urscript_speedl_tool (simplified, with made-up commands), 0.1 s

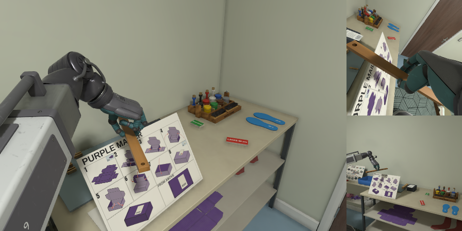R -132 330 542, -6 99 12, 92 1 38, 21, tips 16 30 121, 24 66 123, 7 66 122, -8 28 64, -17 31 56. Base. Camera 675, -1 46 89, 100 2 0

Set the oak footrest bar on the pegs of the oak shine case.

speedl(in_tool([0.000, 0.000, 0.000, 0.00, 0.00, 0.00]), a=5)
rq_move(236)
set_thumb([0.000, 0.000, 0.000])
set_index([0.000, 0.000, 0.000])
set_middle([0.000, 0.000, 0.000])
set_ring([0.000, 0.000, 0.000])
set_little([0.000, 0.000, 0.000])
set_base([0.004, -0.199, 0.02])
